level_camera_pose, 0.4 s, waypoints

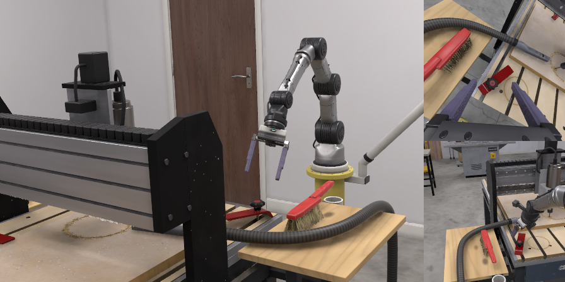R 126 454 1549, -31 80 -51, -95 -23 21, 80. Camera 1468, -1 22 97, 100 5 0
R532614637469580449405477521080

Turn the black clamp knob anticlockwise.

R529616637467579449408485536080
